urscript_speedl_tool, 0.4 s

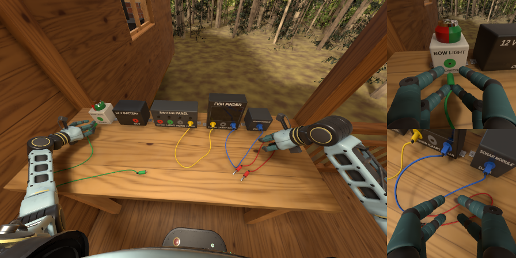R 310 446 325, -20 87 46, 92 0 40, 20, tips 19 -18 131, 19 18 131, -19 18 131, -19 -18 131. L -549 499 475, 14 39 91, 99 0 -15, 23, tips 19 20 131, 19 -20 131, -19 -9 131, -19 9 132. Base. Camera 566, 0 74 67, 100 0 0

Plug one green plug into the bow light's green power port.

speedl(in_tool([0.000, 0.000, 0.000, 0.00, 0.00, 0.00]), a=5) # right
rq_move(209) # right
set_thumb([0.000, 0.000, 0.000]) # right
set_index([0.000, 0.000, 0.000]) # right
set_middle([0.000, 0.000, 0.000]) # right
set_ring([0.000, 0.000, 0.000]) # right
speedl(in_tool([0.006, 0.003, 0.032, 0.02, 0.21, 0.00]), a=5) # left
rq_move(202) # left
set_thumb([0.000, 0.000, 0.000]) # left
set_index([0.000, 0.000, 0.000]) # left
set_middle([0.000, 0.000, 0.000]) # left
set_ring([0.000, 0.000, 0.000]) # left
set_base([0.000, 0.000, 0.000])
